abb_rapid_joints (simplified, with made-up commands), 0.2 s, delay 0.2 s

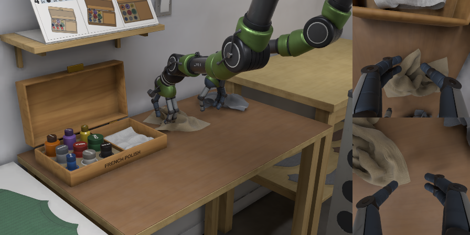R joints -12 17 60 45 -64 85, 576 -38 887, 14 6 -99, -3 -100 -6, 55, tips 0 -37 146, 12 36 147, -12 35 147. L joints -9 14 62 -15 -32 -159, 622 157 880, 10 0 -100, 99 5 10, 39, tips 0 28 146, 12 -27 147, -12 -27 147. Torso joints 826. Base. Camera -584 1125 1527, 70 -60 -39, -65 -76 1
T_ROB_R: MoveAbsJ [-12.3,17.0,59.6,45.3,-64.4,85.3], v10, fine, tool0;
T_ROB_R: g_MoveTo 55.2;
T_ROB_R: Set_thumb [0.0,-36.8,145.5];
T_ROB_R: Set_index [11.5,35.7,146.6];
T_ROB_R: Set_middle [-11.5,35.4,146.5];
T_ROB_L: MoveAbsJ [-8.6,14.2,62.3,-14.9,-32.1,-159.1], v10, fine, tool0;
T_ROB_L: g_MoveTo 38.7;
T_ROB_L: Set_thumb [0.0,28.3,145.8];
T_ROB_L: Set_index [11.5,-27.5,147.1];
T_ROB_L: Set_middle [-11.5,-27.5,146.8];
Set_torso [826.2];
Set_base [0.0,0.0,0.0];

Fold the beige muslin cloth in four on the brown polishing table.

T_ROB_R: MoveAbsJ [-17.6,17.9,57.5,37.6,-43.7,118.6], v200, fine, tool0;
T_ROB_R: g_MoveTo 55.5;
T_ROB_R: Set_thumb [0.0,-37.1,145.5];
T_ROB_R: Set_index [11.5,35.6,146.7];
T_ROB_R: Set_middle [-11.5,35.1,146.6];
T_ROB_L: MoveAbsJ [-8.5,16.2,58.9,-15.0,-31.2,-158.8], v80, fine, tool0;
T_ROB_L: Set_thumb [0.0,28.5,145.7];
T_ROB_L: Set_index [11.5,-26.8,147.0];
T_ROB_L: Set_middle [-11.5,-26.9,146.8];
Set_base [0.0,0.1,0.0];
